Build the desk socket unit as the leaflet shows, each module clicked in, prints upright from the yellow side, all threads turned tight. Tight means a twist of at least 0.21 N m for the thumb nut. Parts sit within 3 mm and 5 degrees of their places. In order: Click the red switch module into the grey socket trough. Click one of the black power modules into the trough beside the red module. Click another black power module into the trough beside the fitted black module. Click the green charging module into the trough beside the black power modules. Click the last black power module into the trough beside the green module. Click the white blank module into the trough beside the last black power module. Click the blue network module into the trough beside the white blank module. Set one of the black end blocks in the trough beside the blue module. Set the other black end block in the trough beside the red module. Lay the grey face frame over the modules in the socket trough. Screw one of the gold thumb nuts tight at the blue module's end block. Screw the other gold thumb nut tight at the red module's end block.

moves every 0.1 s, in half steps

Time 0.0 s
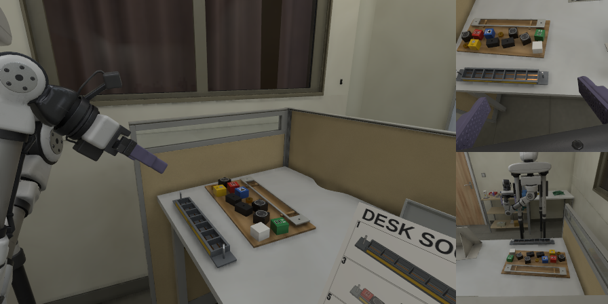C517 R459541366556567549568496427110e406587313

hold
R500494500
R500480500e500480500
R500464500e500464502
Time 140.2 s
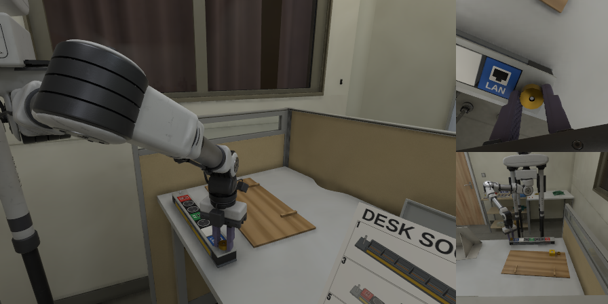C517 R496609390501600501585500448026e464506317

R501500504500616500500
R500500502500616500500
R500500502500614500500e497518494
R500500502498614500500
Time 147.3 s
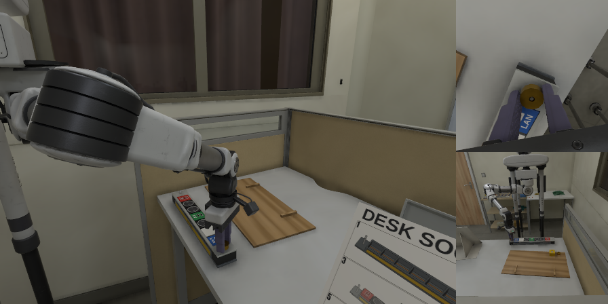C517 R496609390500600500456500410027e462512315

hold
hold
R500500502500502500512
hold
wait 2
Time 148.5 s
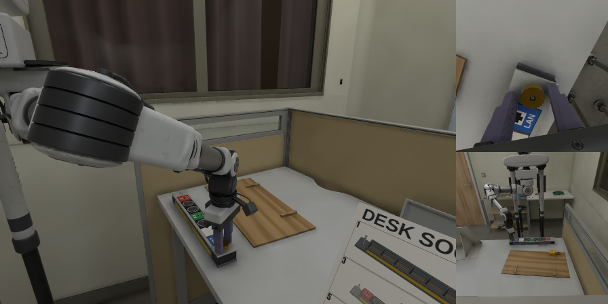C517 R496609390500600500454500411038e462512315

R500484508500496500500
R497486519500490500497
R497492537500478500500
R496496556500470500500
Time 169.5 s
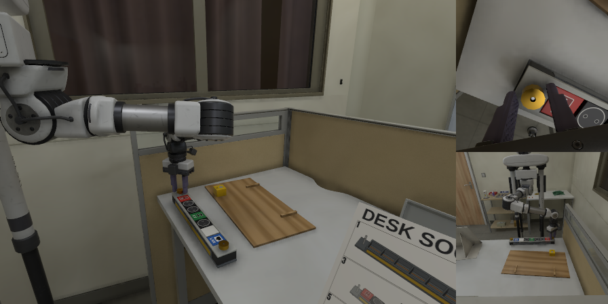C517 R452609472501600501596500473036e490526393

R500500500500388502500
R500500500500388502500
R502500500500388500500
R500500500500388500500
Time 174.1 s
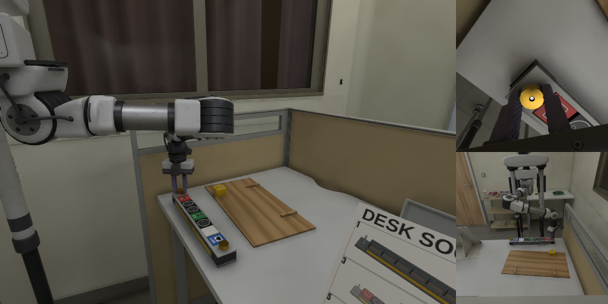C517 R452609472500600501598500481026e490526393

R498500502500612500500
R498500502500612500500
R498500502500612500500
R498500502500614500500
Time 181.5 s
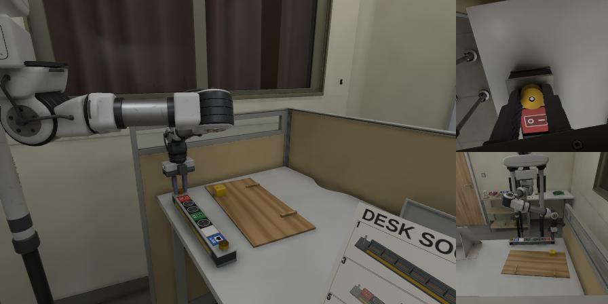C517 R452609472500600501588500547026e490521395

R498500502500610500500
R498500502500612500500
R498500502500612500500e499526494
R498500502500610500500
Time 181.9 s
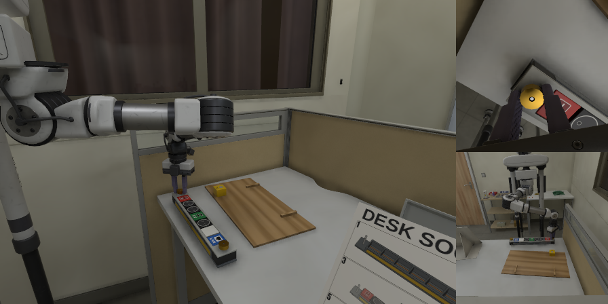C517 R452609472500600501598500478026e490526393

R498500502500610500500
R498500502500610500500
R498500502500612500500
R498500502500604500500
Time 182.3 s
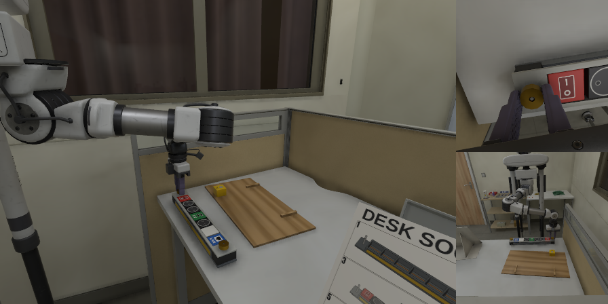C517 R452609472500600501544501410026e490530392

R498500502500568500500
R498500502500528500500
hold
hold
R500500502500502500512
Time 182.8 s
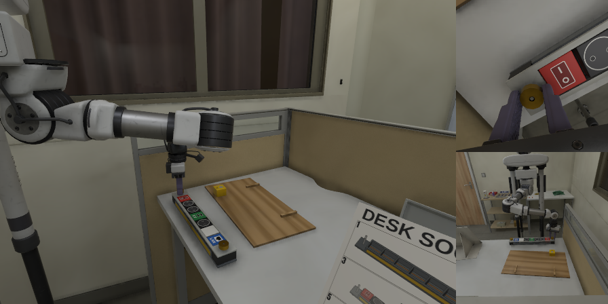C517 R452609472500600500516500401026e490532391

hold
hold
hold
hold
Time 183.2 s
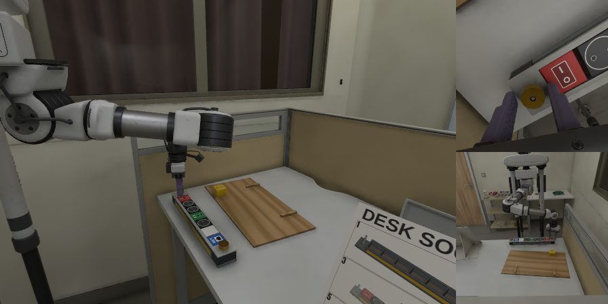C517 R452609472500600500515500401038e490532391

hold
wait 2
R500486500
R500470500500500500531
R500450498
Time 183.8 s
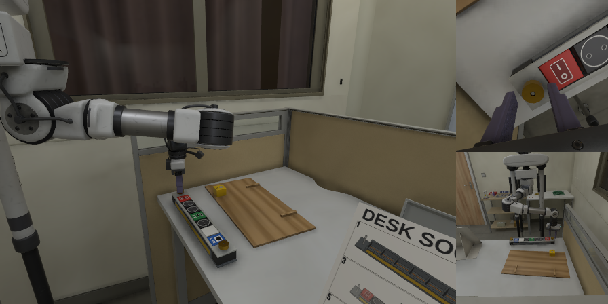C517 R452605472500600501515501401038e490531391

R494434491
R485424474
R475422456
R466426437500500500500e504466455
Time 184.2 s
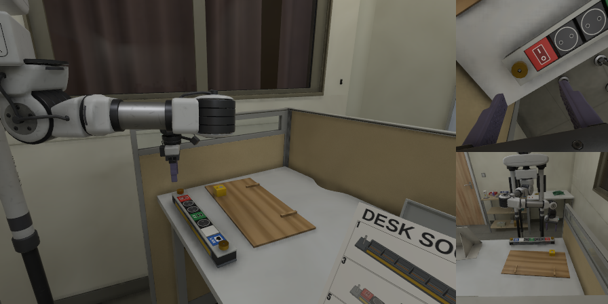C517 R448589465500600501515501401069e491523387

R460436430
R469460443
R481480465
R491494483
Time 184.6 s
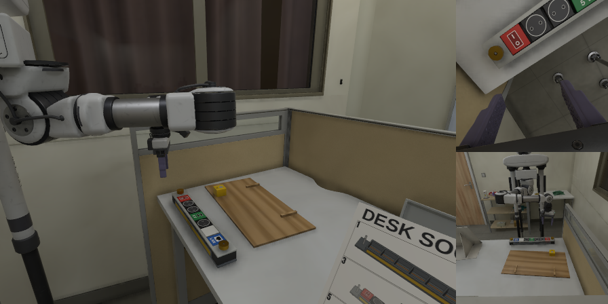C517 R442582455500600501515501401069e491518378

hold
hold
hold
hold
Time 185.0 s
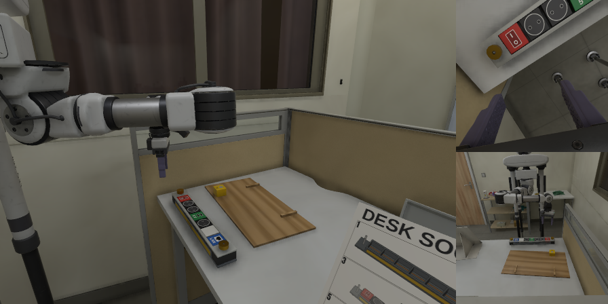C517 R442582454500600501515501401069e491518378

hold
hold
hold
hold
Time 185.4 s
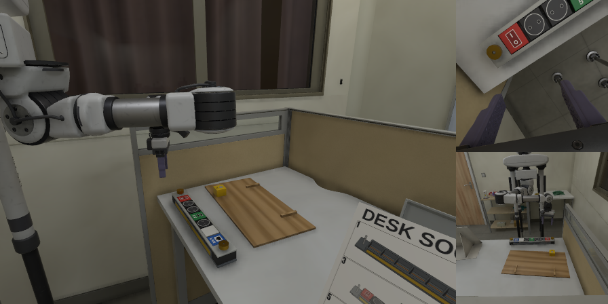C517 R442582454500600501515501401069e491518378

done
